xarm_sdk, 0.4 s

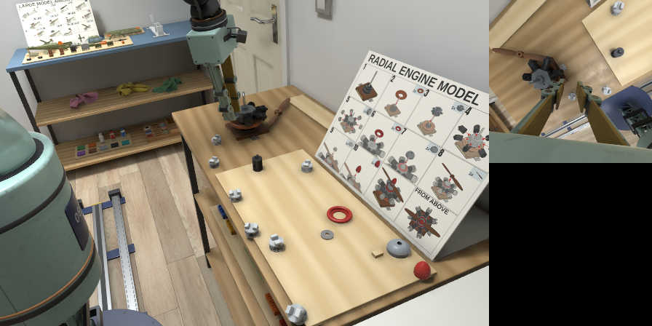R 578 185 921, 14 7 -99, -66 -73 -15, 33. Camera 292 -753 1353, 26 80 -53, 93 -36 -9
arm.set_servo_cartesian([578.0, 184.8, 920.6, -171.3, -3.3, -42.6])
arm.set_gripper_position(161)

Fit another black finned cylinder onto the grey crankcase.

arm.set_servo_cartesian([588.7, 131.9, 922.1, -170.9, 12.3, -46.8])
